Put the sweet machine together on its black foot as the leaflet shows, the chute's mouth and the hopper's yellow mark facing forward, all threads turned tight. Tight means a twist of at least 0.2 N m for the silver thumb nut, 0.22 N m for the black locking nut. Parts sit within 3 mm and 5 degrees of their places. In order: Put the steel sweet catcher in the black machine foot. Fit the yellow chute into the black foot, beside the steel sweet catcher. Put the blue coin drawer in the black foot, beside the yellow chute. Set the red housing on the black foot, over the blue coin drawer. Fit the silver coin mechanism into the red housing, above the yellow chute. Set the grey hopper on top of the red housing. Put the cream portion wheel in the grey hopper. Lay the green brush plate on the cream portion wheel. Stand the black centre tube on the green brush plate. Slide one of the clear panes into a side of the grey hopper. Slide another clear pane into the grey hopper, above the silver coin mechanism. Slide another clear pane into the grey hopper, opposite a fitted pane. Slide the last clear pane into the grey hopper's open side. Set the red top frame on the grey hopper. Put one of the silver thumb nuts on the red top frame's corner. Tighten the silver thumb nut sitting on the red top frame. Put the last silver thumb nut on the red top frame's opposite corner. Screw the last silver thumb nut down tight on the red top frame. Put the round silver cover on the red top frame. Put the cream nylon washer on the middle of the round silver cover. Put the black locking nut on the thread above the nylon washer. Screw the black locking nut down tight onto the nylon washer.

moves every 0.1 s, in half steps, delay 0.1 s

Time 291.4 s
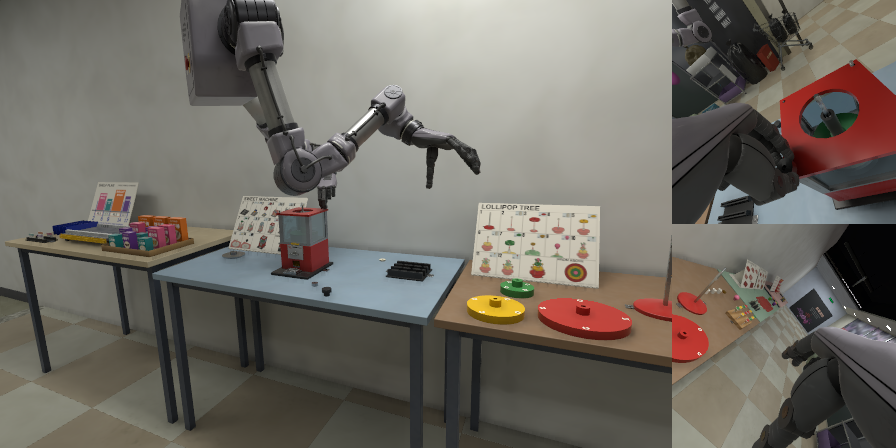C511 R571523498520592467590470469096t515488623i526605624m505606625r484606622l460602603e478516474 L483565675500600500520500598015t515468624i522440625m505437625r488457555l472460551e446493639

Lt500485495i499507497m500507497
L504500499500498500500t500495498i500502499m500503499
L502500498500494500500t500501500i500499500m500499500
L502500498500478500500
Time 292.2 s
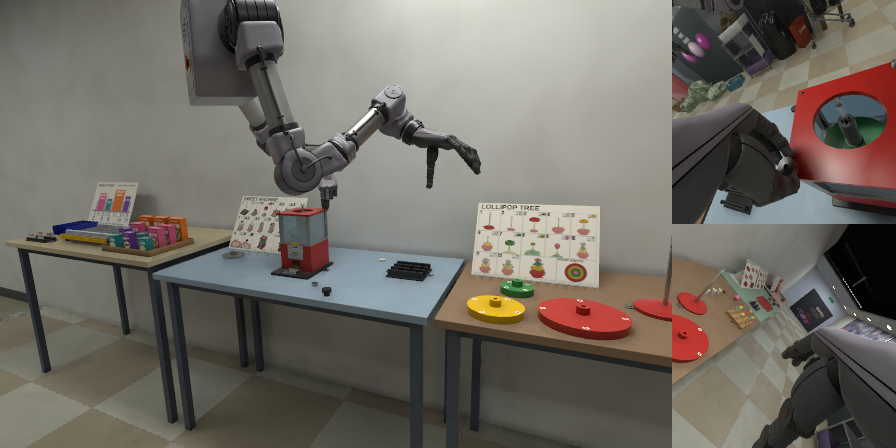C511 R571523498520592467590470469096t515488623i526605624m505606625r484606622l460602603e479516474 L484565675499600501471499596021t515472624i522436625m505435625r488457555l472460551e430498640

L500500498498386498500t500506500i501493500r500501505l501502505
L500500498499386496500t500504500i500495500r500501506l501502506
L500500498501386496500t500501500m500499500r500501506l500501505
L500500498500386498500r500501505l500500504
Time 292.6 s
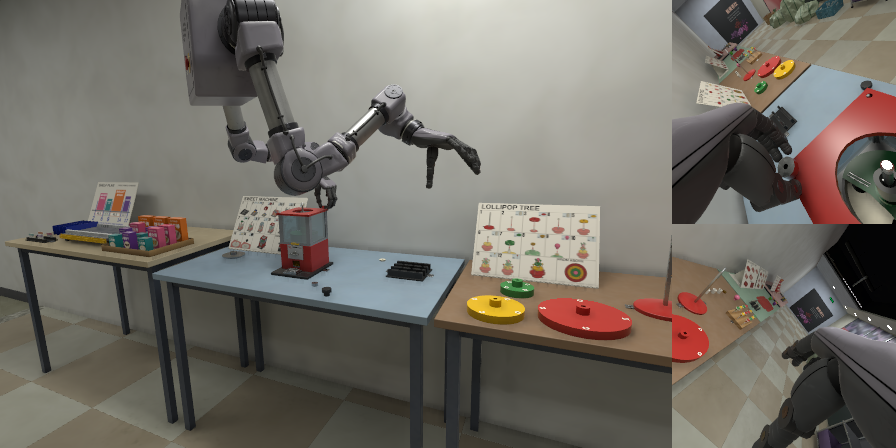C511 R571523498520592467590470469096t515488623i526605624m505606625r484606622l460602603e479516473 L484565674498600500406498534032t515477624i523429625m505430625r489459563l473462557e402501638

L502500498501388496500r500501504
L504500501503388496500
L502500500502388498500
L502498500502388498500
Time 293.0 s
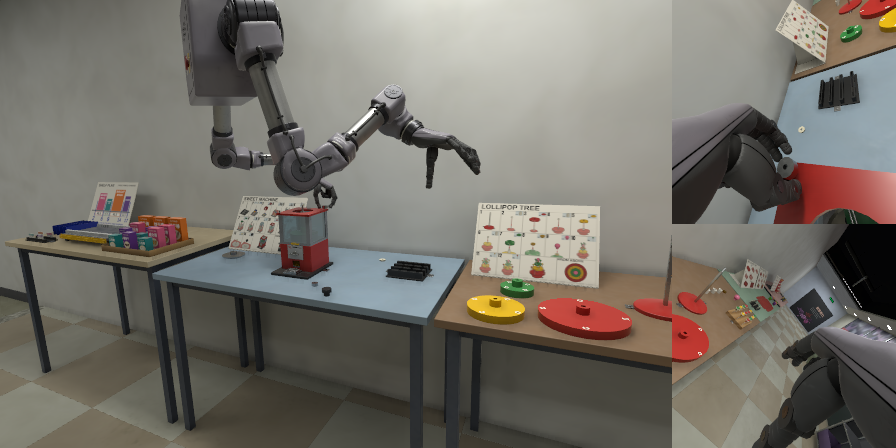C511 R571523498520592467590470469096t515488623i526605624m505606625r484606622l460602603e479516474 L484565674499600498411498454032t515477624i523429625m505430625r489460566l473462559e393508625

L502500500504388499500
L502500502504386501500
L502500502504386501500
L502500502502386502500
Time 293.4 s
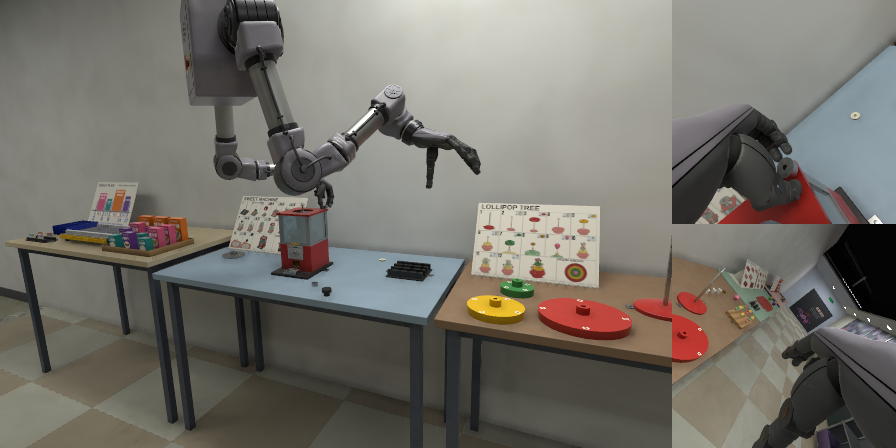C511 R571523498520592467590469469096t515488623i526605624m505606625r484606622l460602603e478516474 L484565675501600499473499404032t515477624i523429625m505430625r489460566l473462559e406516608

L502500500502388502500
L502498502502386502500
L500500500501386504500
L500500500501386504500
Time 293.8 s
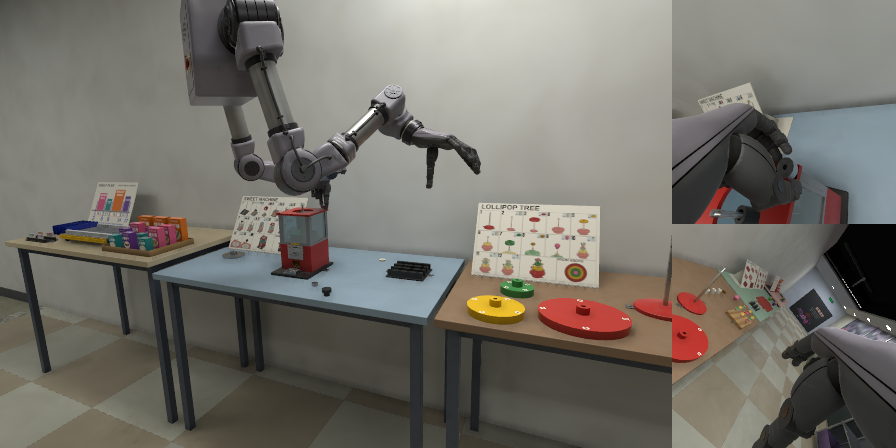C511 R571523498520592467590469469096t515488623i526605624m505606625r484606622l460602603e478516474 L484565675501600499544499410032t515477624i523429625m505430625r489460566l473462559e428516605

L500498500499386504500
L500498500500388502500
L500496502499394504500
L498496500499432504500
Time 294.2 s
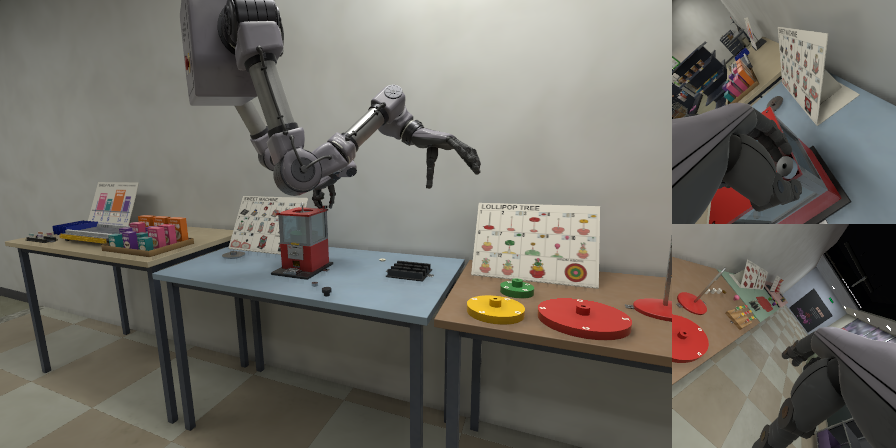C511 R571523498520592467590469469096t515488623i526605624m505606625r484606622l460602603e478516474 L485565675501600500597499475032t515477624i523429625m505430625r489460566l473462559e447507614

hold
L496502497498494502500
L500500500
hold
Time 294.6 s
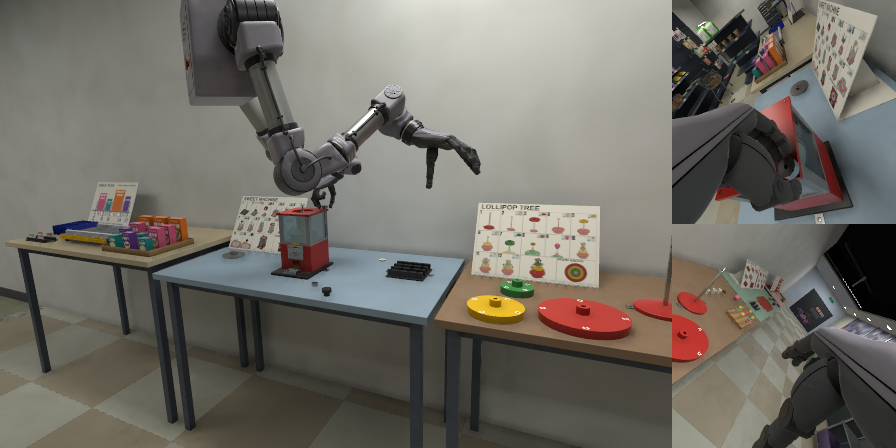C511 R571523498520592467590470469096t515488623i526605624m505606625r484606622l460602603e478516474 L484565675500600500598500481032t515477624i523429625m505430625r489460566l473462559e449505616

Lt500499500i500501500m500501500
L500500500500502500500t500495500i500504500m500505500
L500500500500506500500t500492500i499507500
L500500500500516500500t500496500i499509500m500505500
